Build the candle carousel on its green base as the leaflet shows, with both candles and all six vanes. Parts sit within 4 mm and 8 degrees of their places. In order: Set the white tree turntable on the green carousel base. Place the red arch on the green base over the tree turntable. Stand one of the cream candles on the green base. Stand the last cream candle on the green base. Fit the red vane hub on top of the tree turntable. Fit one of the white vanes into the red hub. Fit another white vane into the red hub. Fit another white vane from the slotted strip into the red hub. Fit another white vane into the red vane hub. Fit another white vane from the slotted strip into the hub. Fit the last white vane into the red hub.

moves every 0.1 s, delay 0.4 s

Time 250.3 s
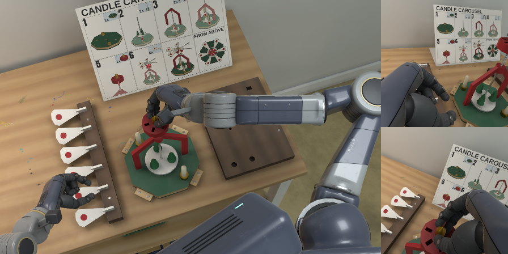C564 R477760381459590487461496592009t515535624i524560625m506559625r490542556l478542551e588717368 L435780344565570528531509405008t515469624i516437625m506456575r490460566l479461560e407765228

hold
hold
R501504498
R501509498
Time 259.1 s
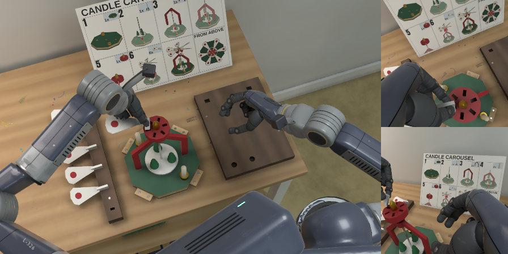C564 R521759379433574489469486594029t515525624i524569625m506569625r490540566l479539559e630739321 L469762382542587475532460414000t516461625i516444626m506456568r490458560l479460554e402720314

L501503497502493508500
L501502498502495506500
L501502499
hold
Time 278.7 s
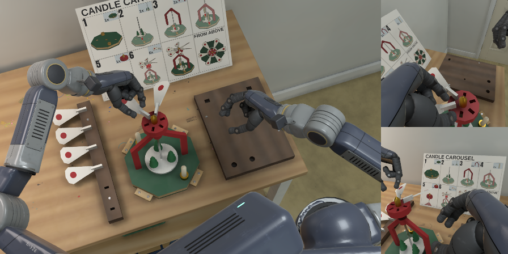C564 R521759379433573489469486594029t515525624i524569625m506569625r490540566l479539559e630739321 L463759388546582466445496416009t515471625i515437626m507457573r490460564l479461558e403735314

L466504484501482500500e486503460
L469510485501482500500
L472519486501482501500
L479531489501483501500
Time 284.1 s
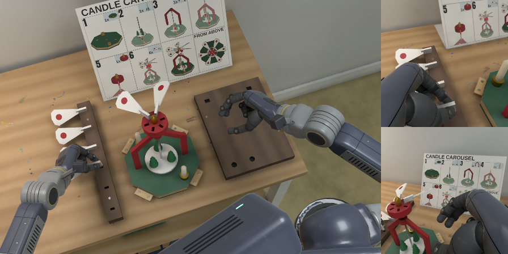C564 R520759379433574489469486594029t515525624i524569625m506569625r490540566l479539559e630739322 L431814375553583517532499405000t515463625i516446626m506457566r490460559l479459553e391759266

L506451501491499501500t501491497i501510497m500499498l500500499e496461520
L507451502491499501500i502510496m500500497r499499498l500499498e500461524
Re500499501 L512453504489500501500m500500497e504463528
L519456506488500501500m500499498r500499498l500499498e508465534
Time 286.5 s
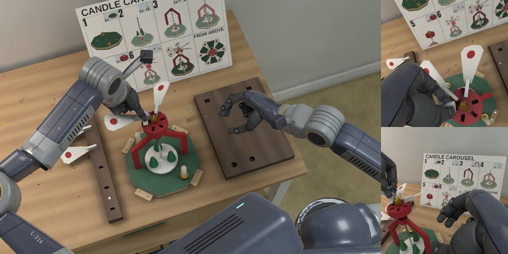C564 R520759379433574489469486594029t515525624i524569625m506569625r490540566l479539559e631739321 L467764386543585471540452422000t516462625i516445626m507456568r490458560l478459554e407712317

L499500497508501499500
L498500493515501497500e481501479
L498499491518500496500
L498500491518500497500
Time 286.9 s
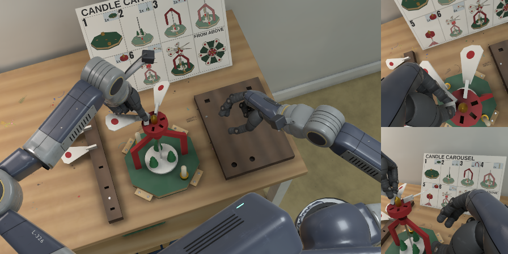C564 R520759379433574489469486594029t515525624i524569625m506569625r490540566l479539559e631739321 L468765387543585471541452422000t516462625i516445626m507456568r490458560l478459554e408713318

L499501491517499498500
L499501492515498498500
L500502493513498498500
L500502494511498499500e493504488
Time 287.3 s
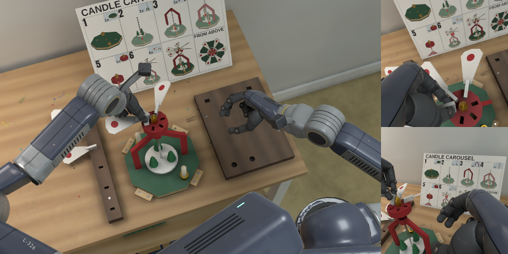C564 R520759379433574489469486594029t515525624i524569625m506569625r490540566l479539559e631739321 L467765386546588486539466414000t516462625i516445626m507456568r490458560l478459554e401713311

L500501495e497500494
L500500497502499500500e500499499
hold
hold
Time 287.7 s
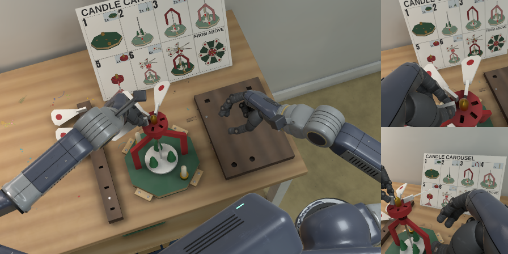C564 R520759379433574489469486594029t515525624i524569625m506569625r490540566l479539559e630739321 L467766384549587507540485409000t516462625i516445626m507456568r490458560l478459554e395716302

L500501499
L501503498500501501500
L501505498
L501504499501502501500
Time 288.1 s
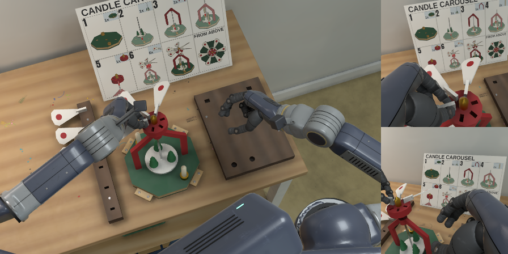C564 R520759379433574489469486594029t515525624i524569625m506569625r490540566l479539559e630739321 L467766383549586513541490409000t516462625i516445626m507456568r490458560l478459554e394716300

L500502501501507501500
L498499502500513500500
L498498504500516499500
L498499504501517499500e497512497
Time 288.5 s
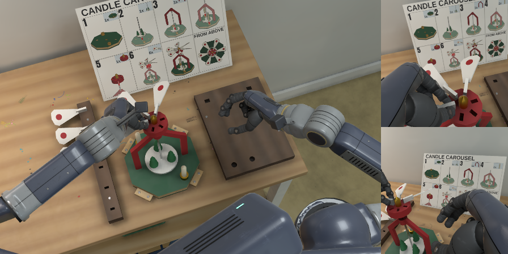C564 R520759379433574489469486594029t515525624i524569625m506569625r490540566l479539559e630739321 L467767383548587513541491409000t516462625i516445626m507456568r490458560l478459554e394716300

L499500504501517499500e499514501
L500499504501517498500e500518503
L500499504501517498500e502518505
L500500504501516499500
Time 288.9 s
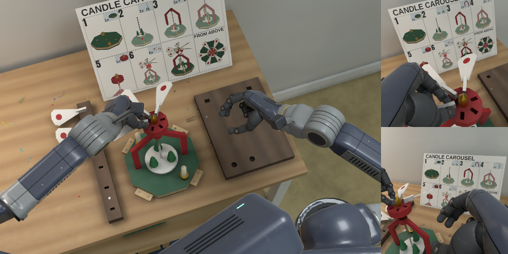C564 R520759379433574489469486594029t515525624i524569625m506569625r490540566l479539559e630739321 L467768384549587505525491404000t516463625i516445626m507456568r490458560l478459554e393720299

L501500504501516499500
L502500504501517499500
L501500504501517499500
L502500504501517499500
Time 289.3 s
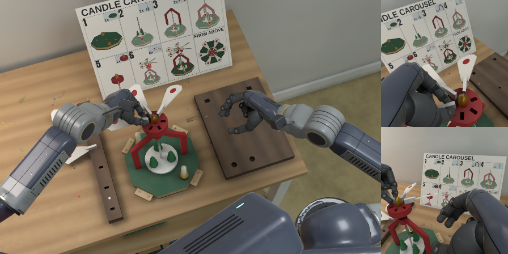C564 R520759379433574489469486594029t515525624i524569625m506569625r490540566l479539559e630739321 L467768386551586493500492400000t516463625i516446626m507456568r490458560l478459554e393726300

L502500503501516500500
L502499503500516500500e513502519
L503499503500517499500
L503499503501517499500
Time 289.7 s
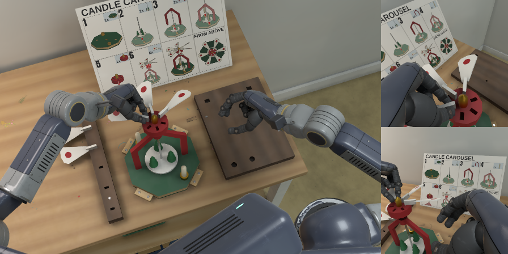C564 R520759379433574489469486594029t515525624i524569625m506569625r490540566l479539559e631739321 L468768388549585481475493403000t516463625i516445626m507456568r490458560l478459554e396734305

L503500503501516499500
L503500503500515499500
L502500501500509500500
L501501499500503500500t501495499i500504499r500500501
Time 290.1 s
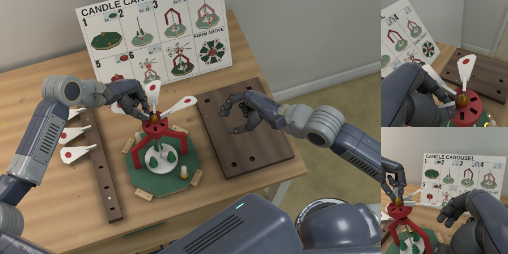C564 R520759379433574489469486594029t515525624i524569625m506569625r490540566l479539559e631739321 L468768389544585469452494413000t516463625i516445626m507456568r490458560l478459554e401736312

Lt500498500i500501500r500500501
Lt500501500i500499500r500500499
Lt500503500i500499500r500500499
Lt500504499i500497499
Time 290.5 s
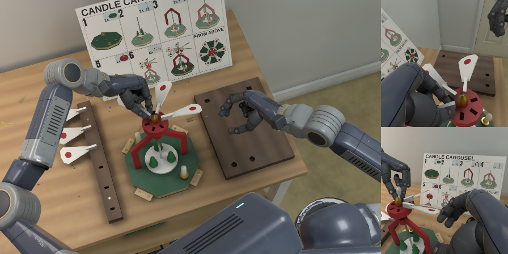C564 R520759379433574489469486594029t515525624i524569625m506569625r490540566l479539559e631739321 L470768390538584461435495424000t516463625i516446626m507456568r490458560l478459554e407737319

Lt500505500i499496500
Lt499505500i499495500m500500502r500500502l500500502
Lt500502500i500496500r500501505
Li500498499m500500502
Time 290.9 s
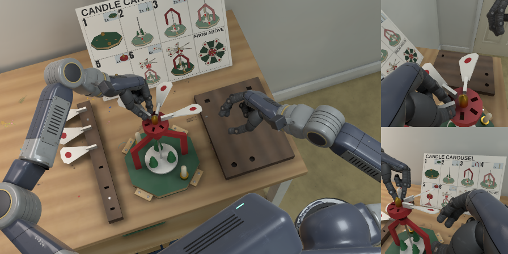C564 R520759379433574489469486594029t515525624i524569625m506569625r490540566l479539559e631739321 L470769390538584461435495425000t516464625i516444626m507456568r490458560l478459554e408738319

Lm500500502r500501503l500500502
Lm500500502r500500502
Lt500499500m500500502
Lm500500502l501501502
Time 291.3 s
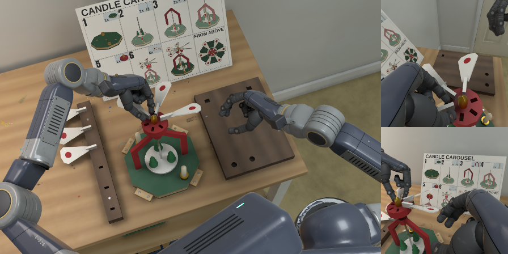C564 R520759379433574489469486594029t515525624i524569625m506569625r490540566l479539559e631739321 L470769390538584461435495425006t515469625i515440626m507456569r490459562l478460556e408738319

hold
Lm500500502
Lt499500500
Li500501500
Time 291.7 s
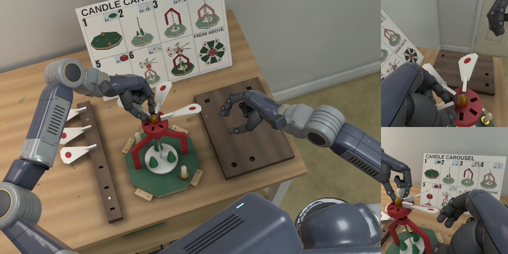C564 R520759379433574489469486594029t515525624i524569625m506569625r490540566l479539559e631739321 L470769390538584461435495424005t516468625i516439625m507456572r490459565l478460558e408738319

hold
hold
hold
L499489498t500503500i500497500
L497478498501499500500e498487500
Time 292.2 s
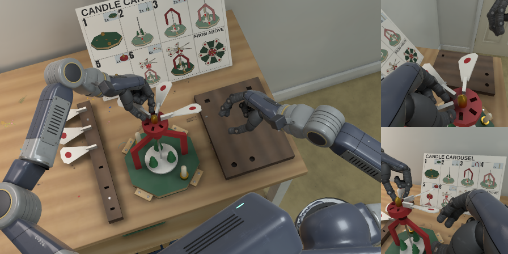C564 R520759379433574489469486594029t515525624i524569625m506569625r490540566l479539559e631739321 L470769390538584461435495424005t515467625i516439625m507456574r490459566l479461559e408738319

L488475496501495500500t500502500e491487492
L477480493501489500500e482491481
L467489490501484499500e476497472
L462497488501483499500e475503465
L460500489500482499500e478503465
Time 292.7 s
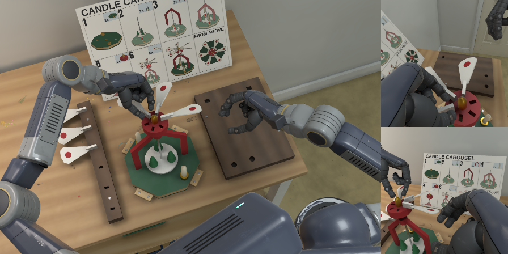C564 R520759379433574489469486594029t515525624i524569625m506569625r490540566l479539559e631739321 L469764390538584462435495424008t515469625i516438625m507456574r490459566l479461559e407735319

L461501489500481499500
L463502490501481499500
L464504490501482499500
L466510492501482499500e489504467
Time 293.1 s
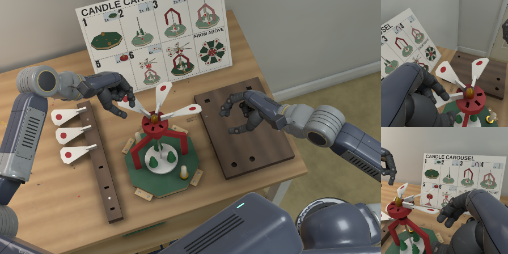C564 R520759379433574489469486594029t515525624i524569625m506569625r490540566l479539559e631739321 L457759387545585472452496412009t515470625i516437625m507456574r490459566l479461559e397733307

L469519494501482500500
L475531498501482500500
L482542503500483499500
L489548506500486499500e502521491
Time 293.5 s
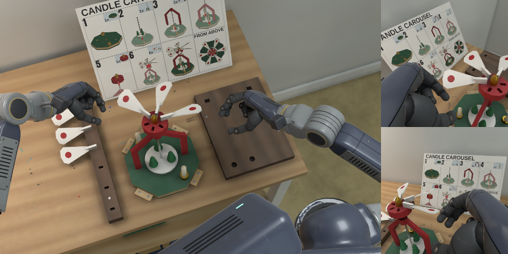C564 R520759379433574489469486594029t515525624i524569625m506569625r490540566l479539559e630739321 L440760384553584487479498402009t515470625i516437625m507456574r490459566l479461559e390736292

L494551507501487500500e503519495
L496551507501488501500e504519497
L496551507501488500500e506521500
L496551506501490500500e507522502
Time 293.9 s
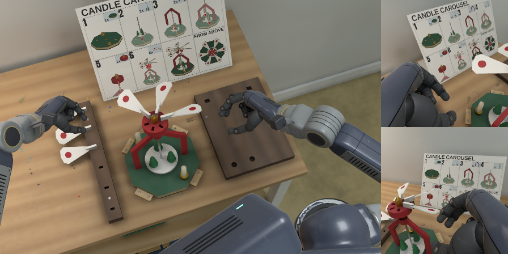C564 R520759379433574489469486594029t515525624i524569625m506569625r490540566l479539559e630739321 L430770384555584501503499400009t515470625i516437625m507456574r490459566l479461559e387741281

L498549504500493500500e508522503
L498542502500495501500e508519503
L499532500
L500517499
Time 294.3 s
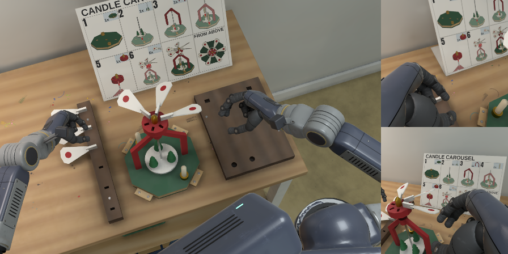C564 R520759379433574489469486594029t515525624i524569625m506569625r490540566l479539559e630739321 L427793388554583512522500402009t515470625i516437625m507456574r490459566l479461559e389750279

hold
hold
L500499499
L500500499
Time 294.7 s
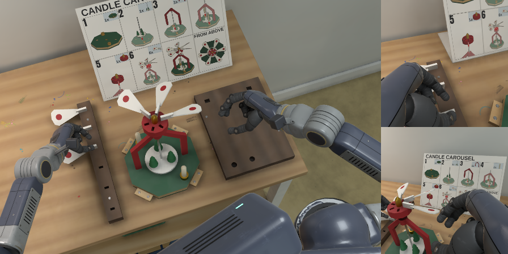C564 R520759379433574489469486594029t515525624i524569625m506569625r490540566l479539559e630739321 L425814390553583517531500405009t515470625i516437625m507456574r490459566l479461559e393759280

L500506500
L501511500
L501512499
L501510498
hold
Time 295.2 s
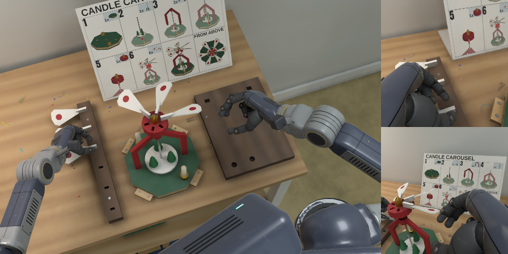C564 R520759379433574489469486594029t515525624i524569625m506569625r490540566l479539559e630739321 L426816390553583517531500405009t515470625i516437625m507456574r490459566l479461559e393760280

L500501499
Lt500494500i500503500
Li500504500
Lt499493499i500504500
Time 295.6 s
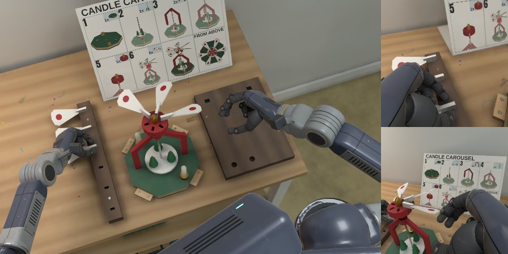C564 R520759379433574489469486594029t515525624i524569625m506569625r490540566l479539559e630739321 L426821390553583517531500405009t515470625i516437625m507456574r490459566l479461559e395763280

Lt499492499i500504500
Li500504500
Lt499495500i501505500
Lt499500500i501505500
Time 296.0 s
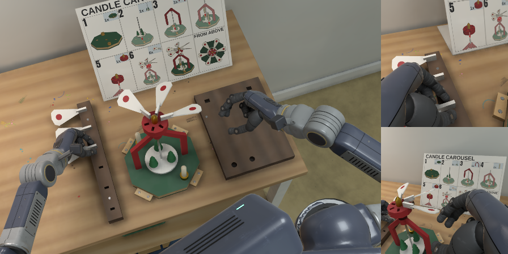C564 R520759379433574489469486594029t515525624i524569625m506569625r490540566l479539559e630739321 L426821390552583517531500405006t516468625i516438625m507456574r490459566l479461559e395763280

Lt499497499i500502499
Lt500493497i501506497m500500498r500500498l500500499
Lt500490496i501508496m500500497r500500497l500500497
Lm500500497
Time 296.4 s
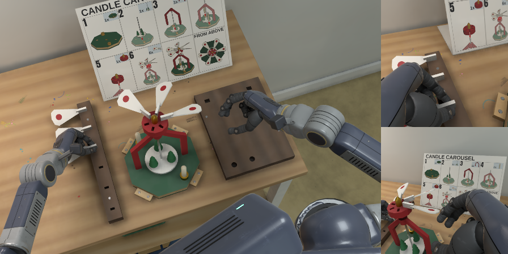C564 R520759379433574489469486594029t515525624i524569625m506569625r490540566l479539559e630739322 L426821390552583518531500405000t516462625i516443626m507456574r490459566l479461559e395763280

Lm500500497r500500497l501500497
Lm500500497r500500497
Lm500500497l501499498
Lt500494499i501505499m500500497r499500497l500500498
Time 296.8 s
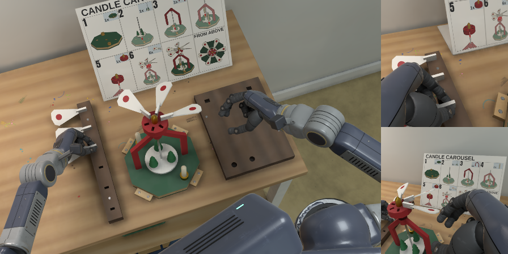C564 R520759379433574489469486594029t515525624i524569625m506569625r490540566l479539559e630739322 L426821390552583517531500405000t516461624i516444625m507456573r490459564l479461558e395763280

L500498499t499496499i500503499m500500497r499499498l500499498
L500488499l500499499
L501476499m500501500r500499500l500500501e493485500
L501463498499500500500t500496499r500499501e489475501
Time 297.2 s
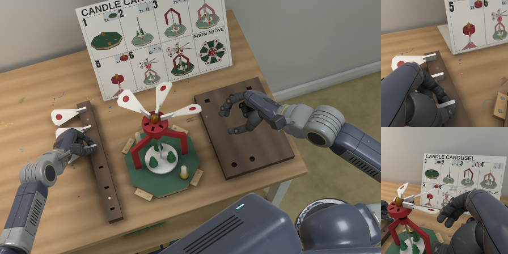C564 R520759379433574489469486594029t515525624i524569625m506569625r490540566l479539559e630739321 L426821390553583517531500405000t516461624i516444625m507456569r491460561l479460555e395763280

L503456496497500500500e488470502
L506452494494500501500e489467504
L508451492492500501500t501495499i501505499e491463508
L509451491491501501500t501494498i501506498e493461509
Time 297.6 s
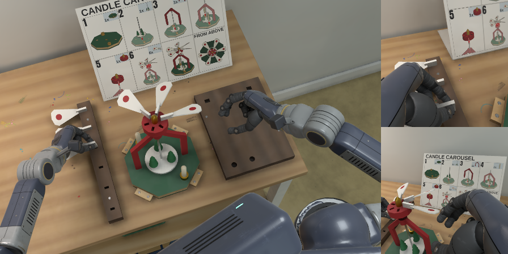C564 R520759379433574489469486594029t515525624i524569625m506569625r490540566l479539559e630739321 L426814390553583517531500405000t515461624i516443625m507456567r490459559l479460554e393760280

L509452491491501502500t501493498i501507498m500499499r500500499l500499499e495461508
L510452491491500502500i501508497m500499498r500500498l500499498e498461510
Re500500501 L512451492491500501500t501492497r500499498e501463513
L517453493489501501500m500500497r500499498l500499498e505463517
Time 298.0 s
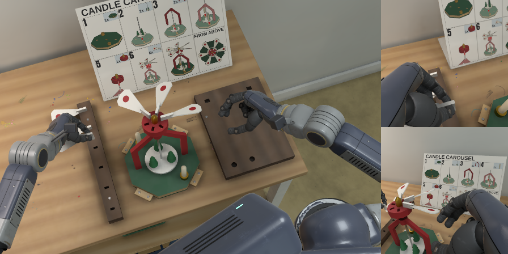C564 R520759379433574489469486594029t515525624i524569625m506569625r490540566l479539559e630739321 L428793387551585510532491406000t516461625i516443625m507457567r490458560l478460554e388745281

L522457495488501502500r500499498e509465523
L531464499487501502500m500500498e515468532
L539472502487501502500e520470537
L545482505487501503500e525476541
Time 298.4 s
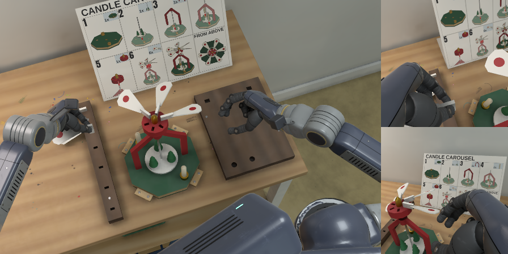C564 R520759379433574489469486594029t515525624i524569625m506569625r490540566l479539559e630739321 L432775384549587499532481407000t516461624i516444625m507455566r490458558l478459553e387728285

L547492507488500503500e529484543
L545500507489500502500t501493498i501506498e529492539
L539506507491500501500t501496499i501504499m500500501r500500501e527498534
L527511505m500500502r500501502l501501501
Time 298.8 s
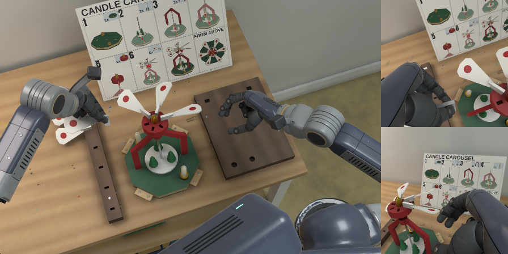C564 R520759379433574489469486594029t515525624i524569625m506569625r490540566l479539559e630739321 L447758383546587480532463413000t516461624i516444625m507455563r490457556l478458551e393713298

L514515502499500500500m499500503l501501502
L505510500500500500500i500504499m499501503r500501502l501501502
L501503499
hold
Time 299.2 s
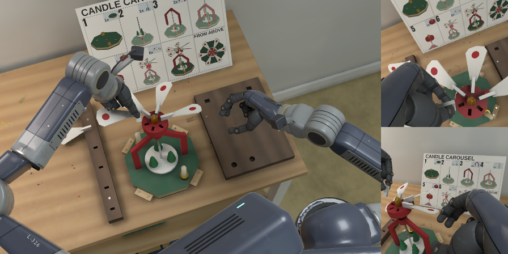C564 R520759379433574489469486594029t515525624i524569625m506569625r490540566l479539559e630739321 L466759386543584467533451419000t516461624i516444625m507455564r490457557l478458551e406709314

hold
L500501498501500505500
L501503498502500508500
L501503498501500506500
